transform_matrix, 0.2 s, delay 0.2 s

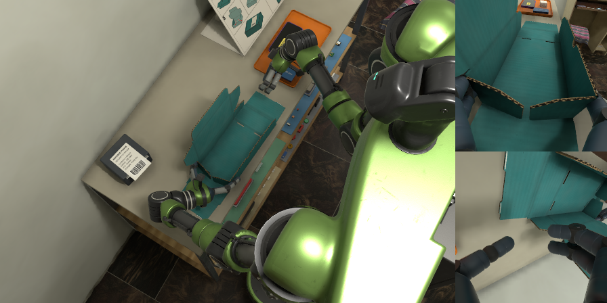R 464 -333 883, 24 61 -76, -36 78 51, 40, tips 0 -29 129, 12 28 131, -12 28 131. L 445 -13 842, 6 -91 -41, -100 -6 -1, 126, tips 0 75 142, 12 -72 144, -12 -73 144. Base. Camera 83 360 2325, 23 -28 -93, -84 -54 -5
right matrix: -0.902 -0.361 0.236 0.464 -0.153 0.780 0.607 -0.333 -0.403 0.512 -0.759 0.883; gripper: 0.040; thumb: 0.000 -0.029 0.129; index: 0.012 0.028 0.131; middle: -0.012 0.028 0.131
left matrix: 0.018 -0.998 0.061 0.445 -0.407 -0.063 -0.911 -0.013 0.913 -0.008 -0.407 0.842; gripper: 0.126; thumb: 0.000 0.075 0.142; index: 0.012 -0.072 0.144; middle: -0.012 -0.073 0.144
base: 0.000 0.000 0.000

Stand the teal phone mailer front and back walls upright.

right matrix: -0.903 -0.360 0.236 0.464 -0.153 0.781 0.606 -0.333 -0.402 0.511 -0.760 0.883
left matrix: 0.033 -0.997 0.071 0.440 -0.410 -0.078 -0.909 0.011 0.911 0.000 -0.411 0.838; gripper: 0.115; thumb: 0.000 0.041 0.149; index: 0.012 -0.046 0.150; middle: -0.012 -0.024 0.148
